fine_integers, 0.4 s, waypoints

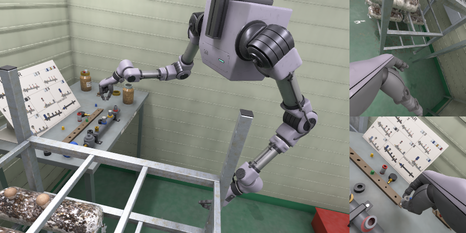R 452 -478 975, 7 -1 -100, 95 -30 7, 0, tips 15 35 124, 21 55 126, 5 44 65, -12 41 58, -27 39 53. L 50 136 758, 29 -85 -44, -56 -52 64, 96, tips 15 12 123, 26 -105 124, 5 -106 125, -16 -106 122, -40 -102 103. Base. Camera 547 742 1546, -36 -80 -48, -93 34 13
45186,-47803,97468,24923,18286,692,0,1469,3476,12428,2107,5460,12586,500,4356,6537,-1158,4133,5819,-2739,3867,5301,4964,13563,75845,20475,-4662,6834,9600,1504,1199,12308,2592,-10546,12442,500,-10623,12529,-1612,-10634,12168,-3973,-10204,10317,0,0,0

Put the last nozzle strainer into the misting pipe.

40490,-41978,98549,24008,19736,685,0,1619,4212,12229,2007,4565,12281,500,4436,6408,-1144,4120,5827,-2712,3858,5307,4946,13578,75846,20481,-4657,6835,9600,1500,1195,12310,2592,-10540,12445,500,-10616,12531,-1612,-10633,12168,-3972,-10201,10319,20,-2,0
